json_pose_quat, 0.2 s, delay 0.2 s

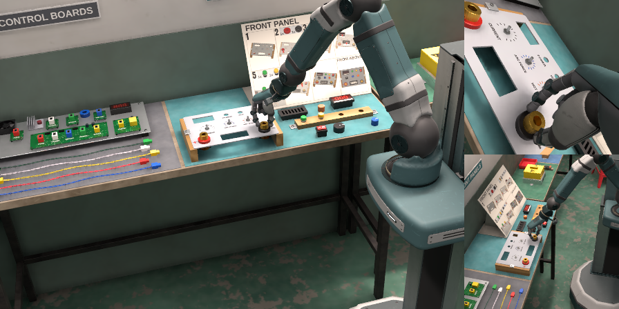R 300 -478 75, 1 1 -100, 41 -91 -1, 4, tips 1 34 124, 29 62 125, 7 45 69. Base. Camera 742 1171 1117, -16 -81 -56, -97 24 -6
{"arm": {"position": [0.300, -0.478, 0.075], "rotation": [0.003, -0.978, -0.211, -0.003], "gripper": 0.004, "thumb": [0.001, 0.034, 0.124], "index": [0.029, 0.062, 0.125], "middle": [0.007, 0.045, 0.069]}, "base": [0.000, 0.000, 0.000]}

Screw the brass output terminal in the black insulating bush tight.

{"arm": {"position": [0.300, -0.478, 0.076], "rotation": [0.003, -0.978, -0.210, -0.003], "gripper": 0.015, "thumb": [0.009, 0.029, 0.124], "index": [0.021, 0.068, 0.125], "middle": [0.007, 0.045, 0.068]}}
